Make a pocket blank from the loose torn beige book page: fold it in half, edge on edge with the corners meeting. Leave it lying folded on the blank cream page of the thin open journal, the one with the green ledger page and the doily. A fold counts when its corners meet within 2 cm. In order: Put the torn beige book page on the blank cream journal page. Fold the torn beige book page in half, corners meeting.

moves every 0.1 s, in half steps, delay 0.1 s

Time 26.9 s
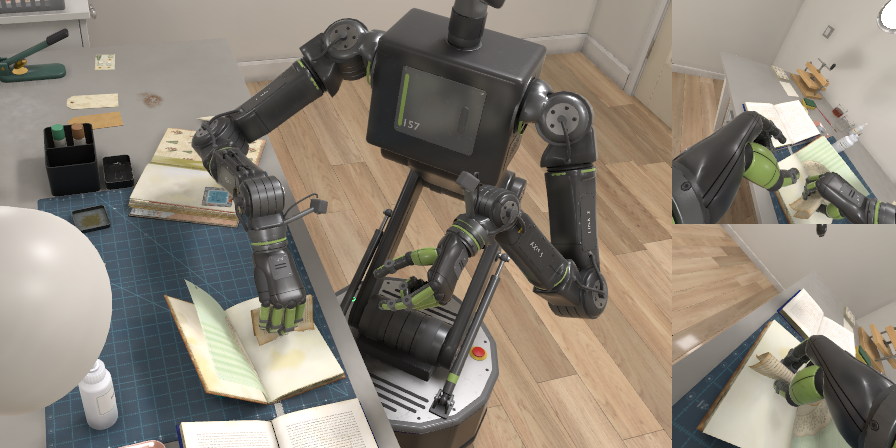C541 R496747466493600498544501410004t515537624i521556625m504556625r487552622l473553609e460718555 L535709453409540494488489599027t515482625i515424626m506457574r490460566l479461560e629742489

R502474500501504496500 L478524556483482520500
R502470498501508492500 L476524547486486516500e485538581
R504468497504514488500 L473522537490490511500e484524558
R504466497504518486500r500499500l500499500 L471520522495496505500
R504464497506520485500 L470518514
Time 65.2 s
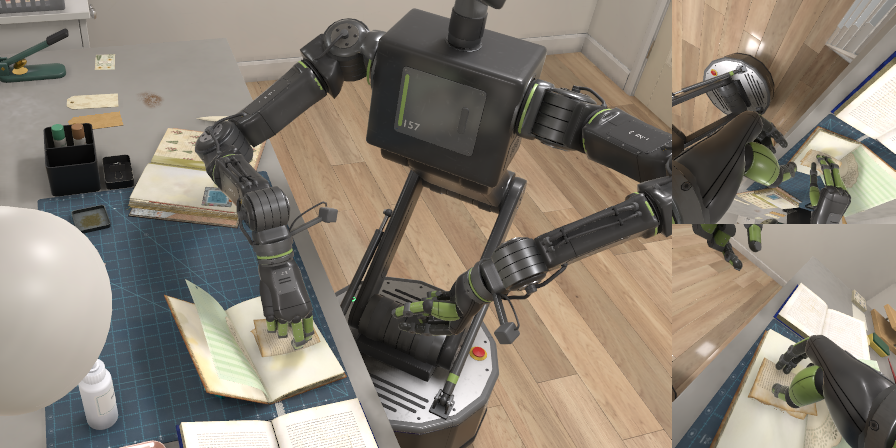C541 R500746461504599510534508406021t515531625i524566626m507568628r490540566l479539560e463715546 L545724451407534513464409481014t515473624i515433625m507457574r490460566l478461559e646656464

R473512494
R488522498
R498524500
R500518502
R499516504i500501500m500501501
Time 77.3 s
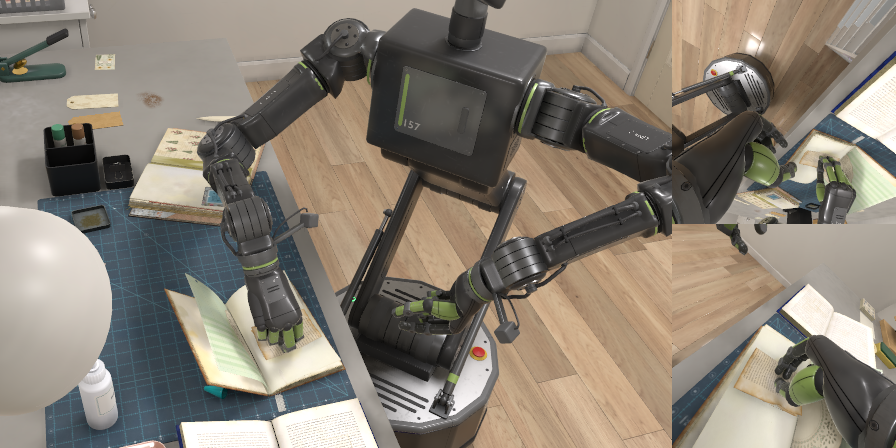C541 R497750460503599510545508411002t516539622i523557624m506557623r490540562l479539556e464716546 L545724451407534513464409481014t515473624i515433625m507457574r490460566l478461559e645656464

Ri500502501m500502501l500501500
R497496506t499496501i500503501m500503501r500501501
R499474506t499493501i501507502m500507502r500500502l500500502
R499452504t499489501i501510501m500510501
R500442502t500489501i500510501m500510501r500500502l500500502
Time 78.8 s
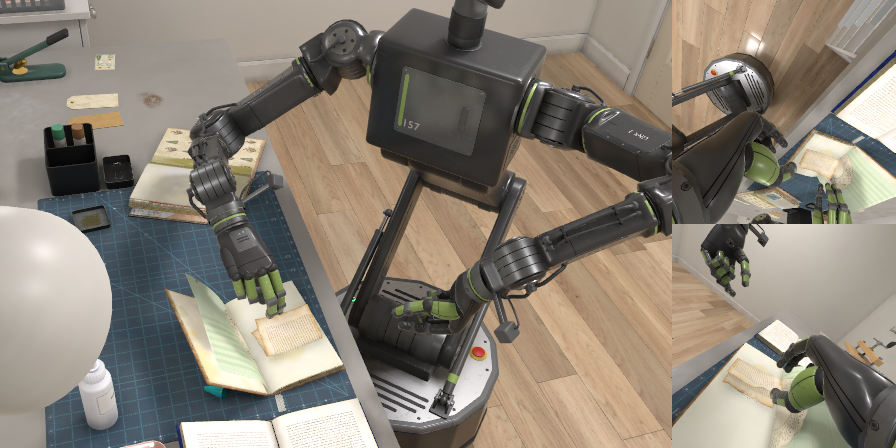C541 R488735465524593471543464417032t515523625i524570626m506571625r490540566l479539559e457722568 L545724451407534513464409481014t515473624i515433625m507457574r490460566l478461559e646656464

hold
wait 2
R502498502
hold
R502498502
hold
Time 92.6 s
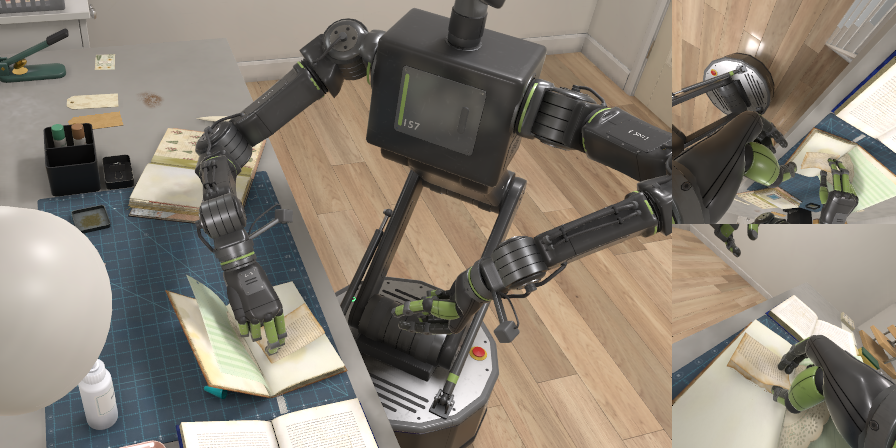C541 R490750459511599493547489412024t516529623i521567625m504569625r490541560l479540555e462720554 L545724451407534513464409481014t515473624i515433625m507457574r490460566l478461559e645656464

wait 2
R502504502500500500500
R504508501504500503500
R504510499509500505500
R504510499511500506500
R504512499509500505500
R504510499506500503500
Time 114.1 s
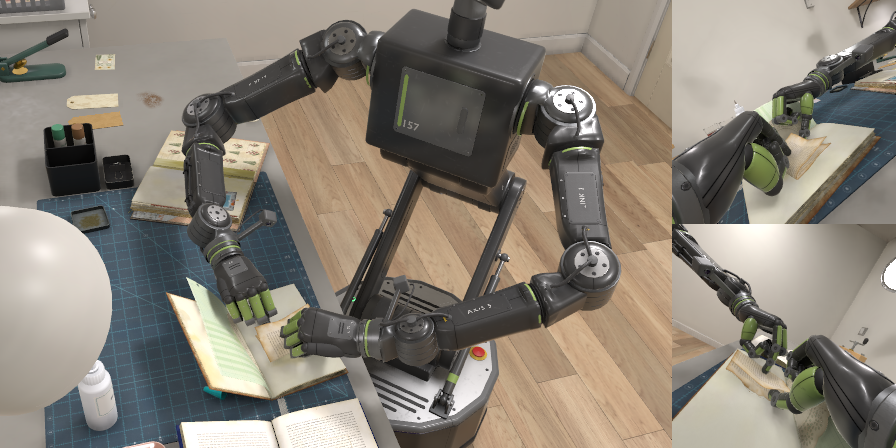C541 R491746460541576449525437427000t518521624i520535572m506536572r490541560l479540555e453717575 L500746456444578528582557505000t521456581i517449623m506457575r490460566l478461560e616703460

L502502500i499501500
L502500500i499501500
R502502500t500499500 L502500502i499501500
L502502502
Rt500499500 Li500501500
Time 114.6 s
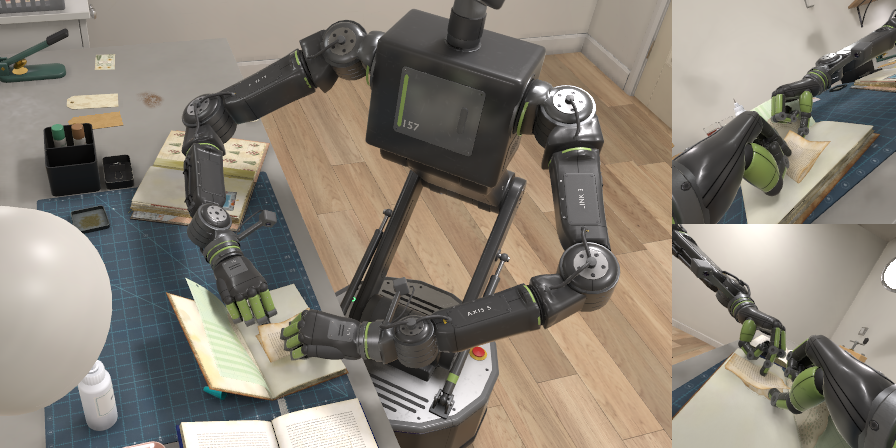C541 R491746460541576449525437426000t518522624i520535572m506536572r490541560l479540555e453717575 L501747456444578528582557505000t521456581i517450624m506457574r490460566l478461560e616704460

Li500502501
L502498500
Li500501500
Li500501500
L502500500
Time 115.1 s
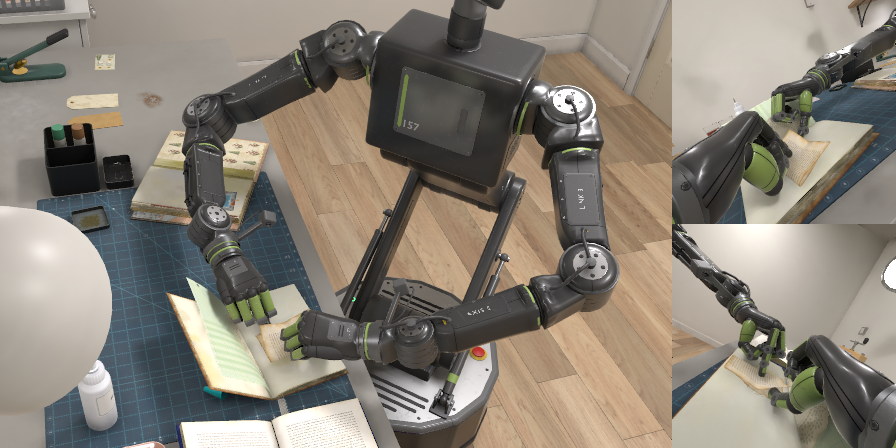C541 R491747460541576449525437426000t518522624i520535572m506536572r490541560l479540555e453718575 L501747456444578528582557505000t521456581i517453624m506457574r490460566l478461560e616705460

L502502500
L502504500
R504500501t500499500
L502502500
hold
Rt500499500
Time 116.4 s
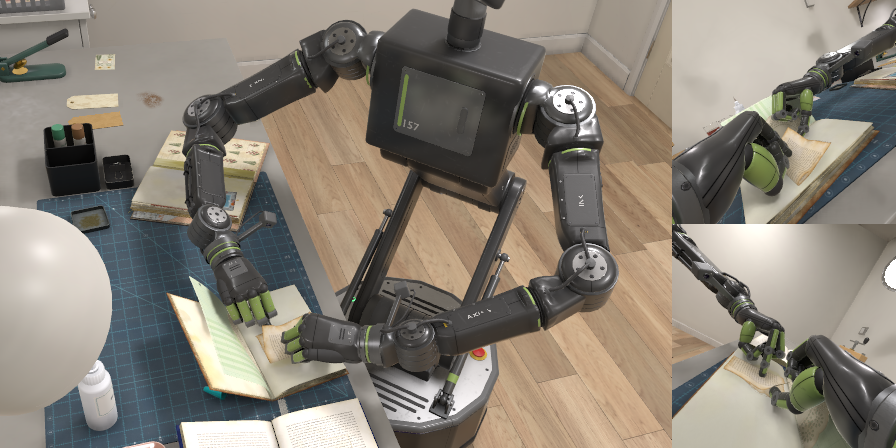C541 R491747460542576449525437426000t518524623i520535572m506536572r490541560l479540555e453718574 L501748455444578529582557505000t521456581i517451625m506457574r490460566l478461560e616705461

R502500502 L505502495
L505502495
L505500495i500499500
L505500495
R502500500
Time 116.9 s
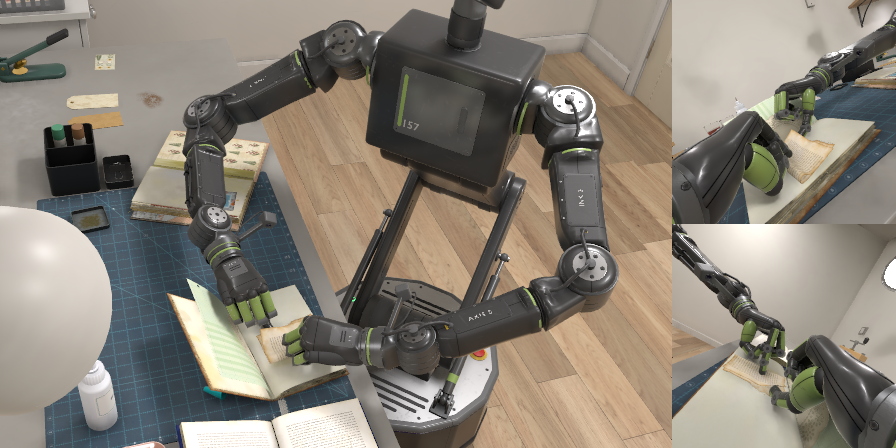C541 R491747460541576449525437427000t518525623i520535572m506536572r490541560l479540555e453718574 L501748454444578529582557505000t521456581i517453624m506457574r490460566l478461560e616705461

L504502497
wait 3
R502500500 Li499498501
L504500499
L504500497
L505500495i500501500
L503500494
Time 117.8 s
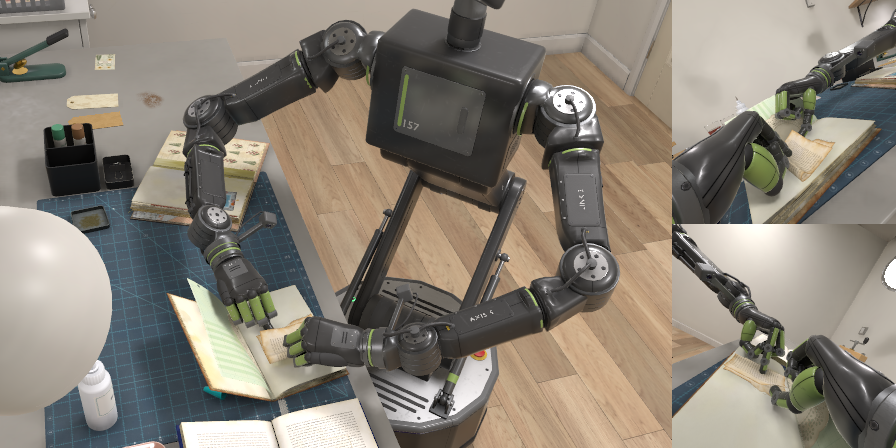C541 R491747460541576449525437426000t518525623i520535572m506536572r490541560l479540555e453718574 L502748453444578529582557505000t521456581i517451625m506457574r490460566l478461560e616705461

L503500494
L504498497i500502499
L504500497
L504500497i500502499
Li500504499
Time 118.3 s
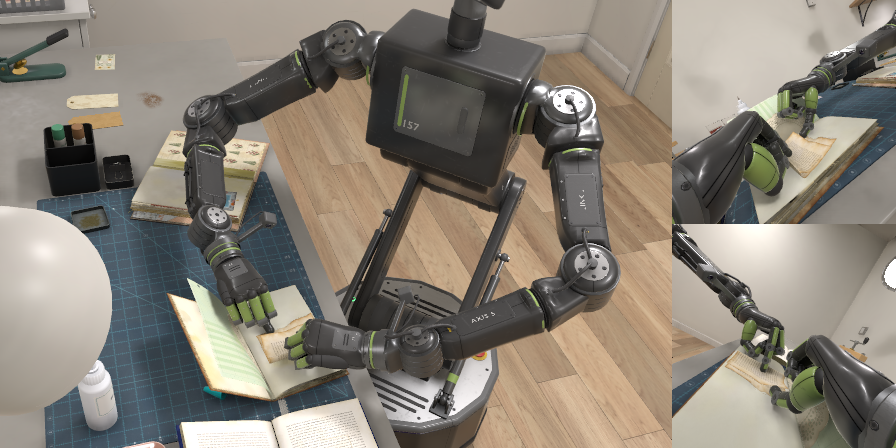C541 R491747460541576449525437426000t518525623i520535572m506536572r490541560l479540555e453718574 L503748452444578528582557505000t521456581i517451625m506457574r490460566l478461560e616705460

L502500498i500503499
L502500498
Li500503499
Li500501500
hold
hold
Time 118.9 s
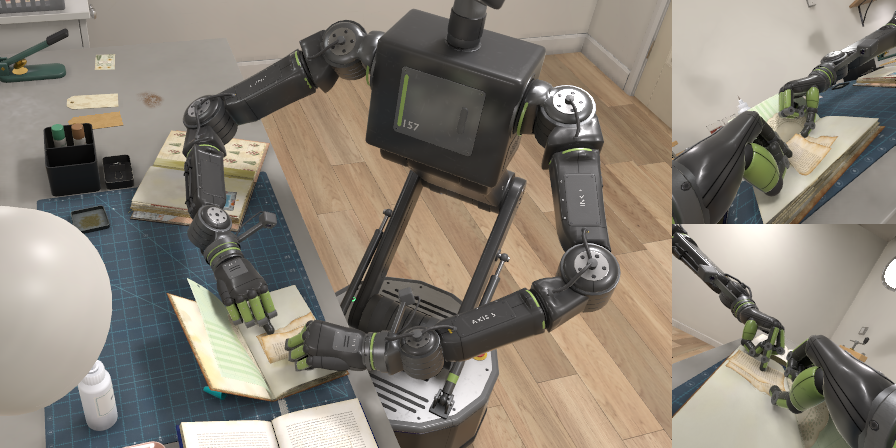C541 R491747460541576449525437426000t518525623i520535572m506536572r490541560l479540555e453718574 L503748451444578528582557505000t521456581i517453624m506457574r490460566l478461560e616705460

L502496502
L501494504
L499490504
L499486504
L499480506
L499476506i500499500
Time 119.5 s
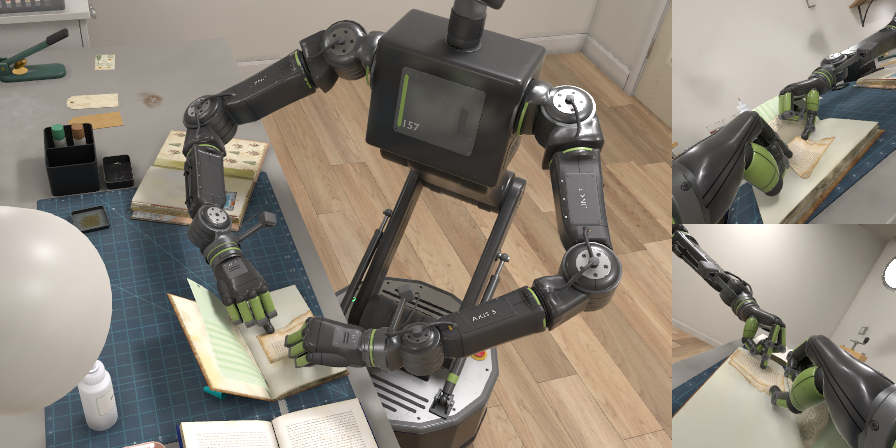C541 R491747460541576449525437426000t518525623i520535572m506536572r490541560l479540555e453718575 L503746452444578528582557505000t521456581i517454624m506457574r490460566l478461560e617704460

L499470504
L502468502
L502470502
L502478502
hold
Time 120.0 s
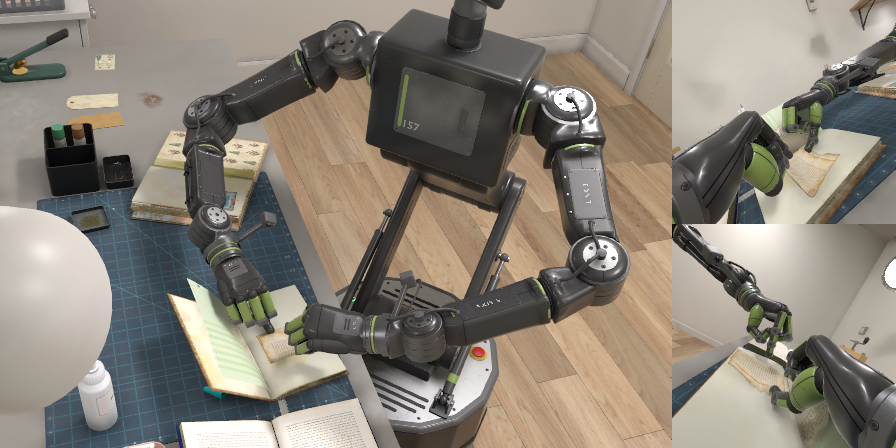C541 R491747460541576449525437426000t518525623i520535572m506536572r490541560l479540555e453718575 L502739453444578528582557505000t521456581i518455624m506457574r490460566l478461560e618699459

hold
hold
R502494500 L512490500498498498500
R502486502 L522482499495494495500
R501478504 L526476499493492495500
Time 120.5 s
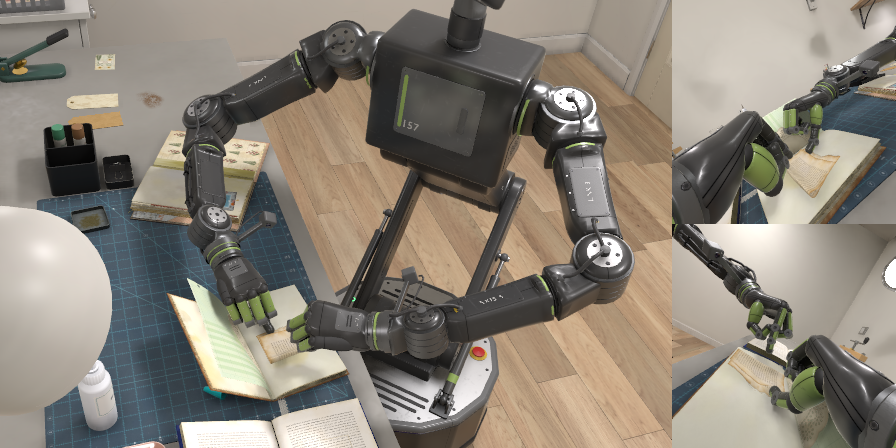C541 R491747460541576449525437426000t518524623i520535572m506536572r490541560l479540555e453718575 L504737453445579527583556505000t521456581i518455624m506457574r490460566l478461560e619697458

R501470506 L526478499493492495500
R497464510 L526478499493492495500
R494458515501502504500 L526480499493492495500
R490450527505504509500 L526480499493492495500
R487442539508506513500 L526478499493492495500
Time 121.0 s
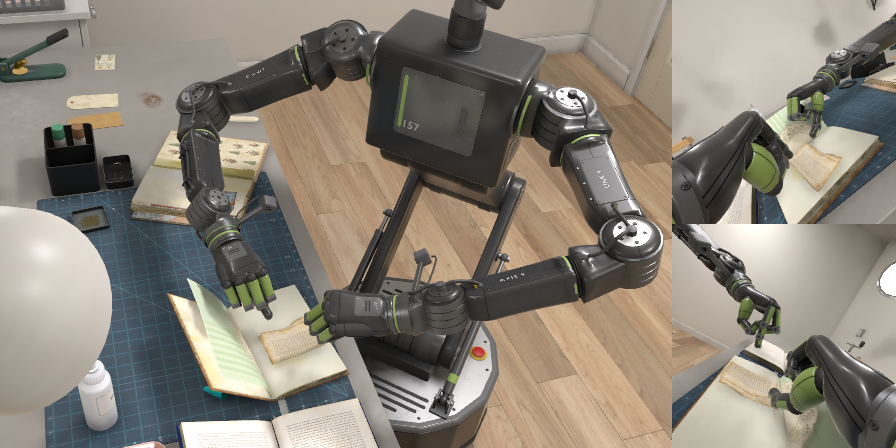C541 R490738463539577450526438426000t518522623i520535572m506536572r490541560l479540555e449712577 L510732452447583517585552508000t521456581i518455624m506457574r490460566l478461560e626686457

R484440546510508517500e465388532 L524478499495494495500
R482444546510510517500e475394533 L524480499495494495500
R488464531e489436523 L516488500497496496500
Re497478508
R502498500502500500500
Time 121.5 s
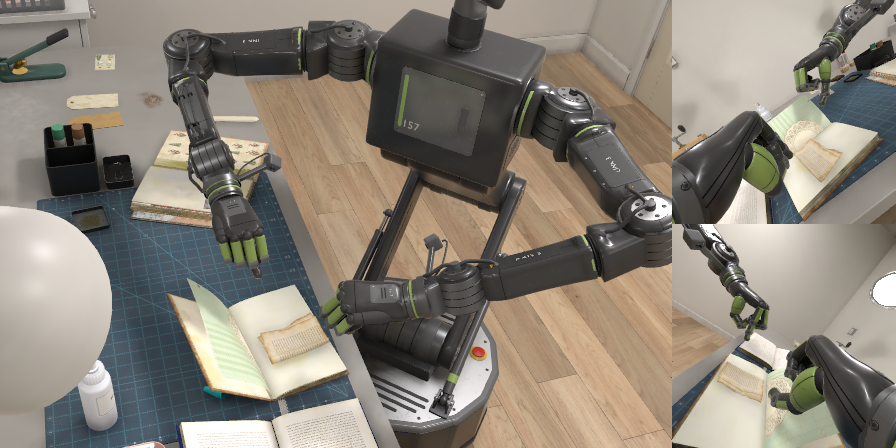C541 R485726472527584453528446420000t518522623i520535572m506536572r490541560l479540555e442688585 L516728452449586510586550511000t521456581i518455624m506457574r490460566l478461560e631675457

hold
hold
R489480519504506503500t498491501i500501515m499504520r500500503l500499502 L528482502494494497500
R475466537505514507500t498479501i502525546m500540551 L553466499491486495500
R472458545505518509500t499471501i504552552m501562549 L563456496491482493500
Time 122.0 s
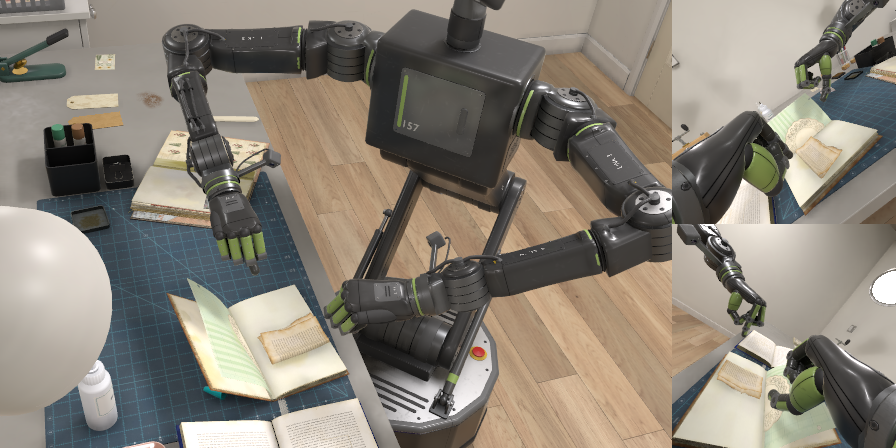C541 R482724474524585454526449418004t517517624i519535583m505537586r490541562l479540556e442685586 L519726451451587507587548512000t521456581i518455624m506457574r490460566l478461560e632672458

R472460543507516507500t500476499i503563531m501561526r500500502l500500502 L563460496493482493500
R468460540507516507500t499486498i502543505m501534503r500500502 L561462494491484493500
R471462538507516507500i501521496m500514499r500500502 L559464494491484491500
R475466533507514507500m500505499l501500501 L551468495493486493500
R480472528505512505500l501500501 L541472497495488493500
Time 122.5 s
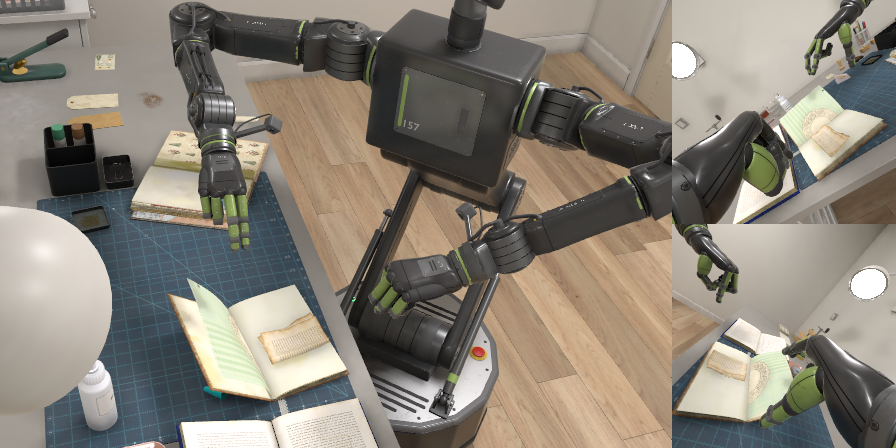C541 R473714485511589456516455412096t515488623i524601626m506605626r490541565l478539558e443680599 L535716450456589493587544522000t521456581i518455624m506457574r490460566l478461560e642650465

R483476524503510504500 L537476497495490495500e519462527
R490484517504506503500 L524482499497494496500e520484517
R497490508r500499501 L512492500498498498500e509494507
Le500498502
hold
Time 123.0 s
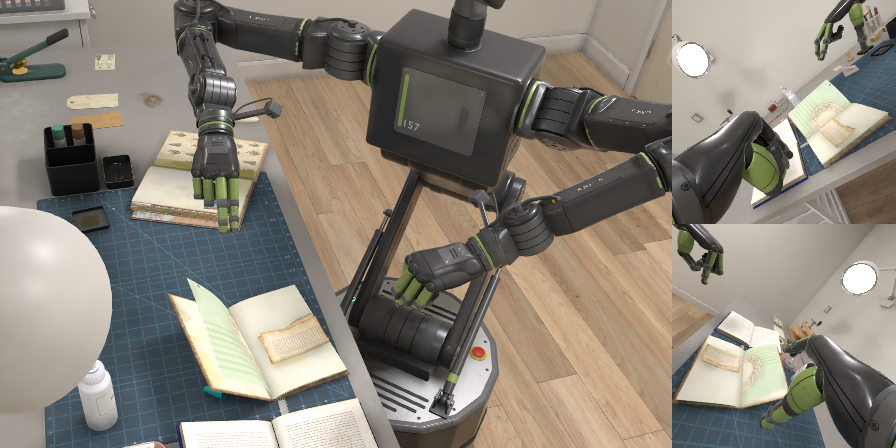C541 R470710490506591458511458410096t515488623i524604625m506606625r490540566l479539559e444678605 L542712449459590487586543527000t521456581i518455624m506457574r490460566l478461560e647643471

hold
hold
L502498502
hold
hold
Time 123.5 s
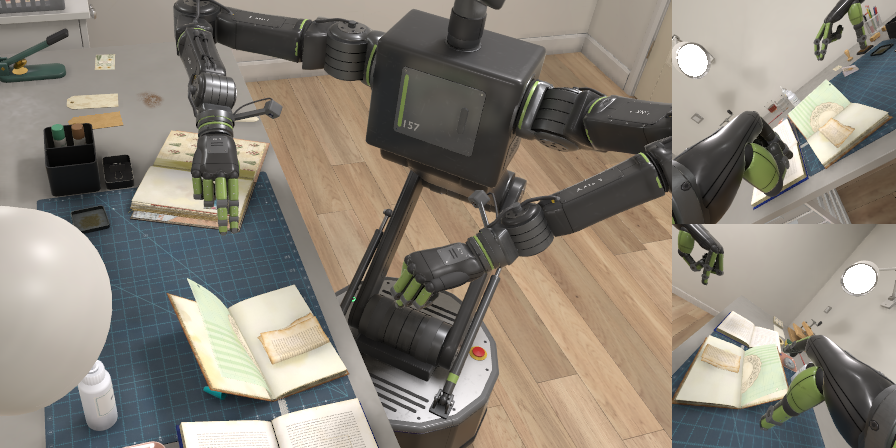C541 R470710490506591458512458410096t515488623i524604625m506606625r490540566l479539559e444678605 L542712449459590487587543526000t521456581i518455624m506457574r490460566l478461560e647643471

hold
hold
hold
hold
hold
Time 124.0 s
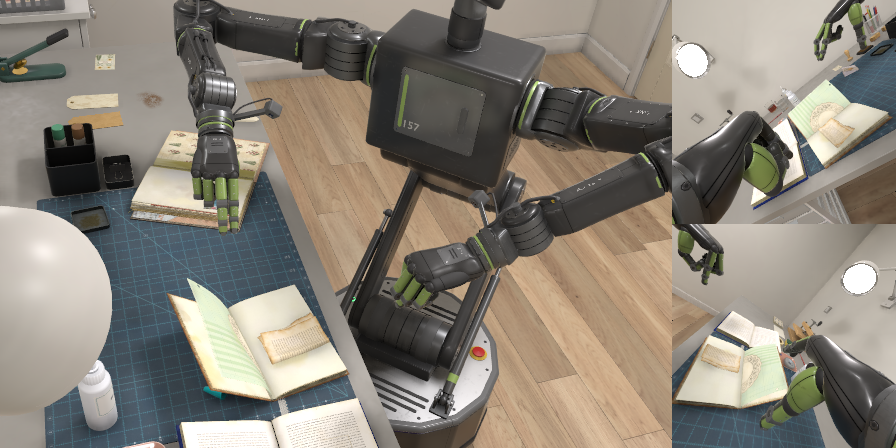C541 R470710490506591458512458410096t515488623i524604625m506606625r490540566l479539559e444678605 L542712449459590487587543526000t521456581i518455624m506457574r490460566l478461560e647643471

done
